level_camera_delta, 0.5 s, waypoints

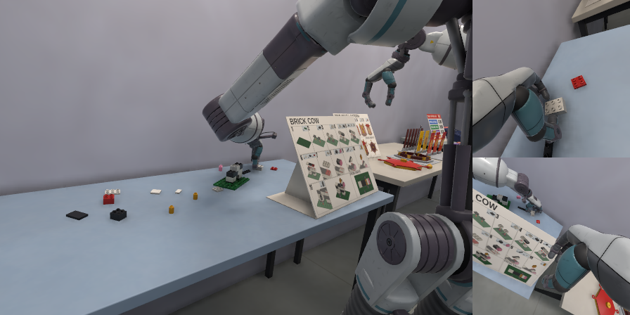R 582 13 1187, 15 98 -16, -64 22 74, 45, tips 21 26 153, 30 90 155, 5 91 154. L 129 382 1393, 1 100 0, -14 0 -99, 26, tips 24 -26 134, 25 -90 135, 9 -54 92. Base. Camera 394, 2 24 97, 100 -9 0

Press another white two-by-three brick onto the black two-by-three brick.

R500500500500500500501t500500500i500500500m500500500 L499505500500500500490t500494500i501510500m500500500 B500500500
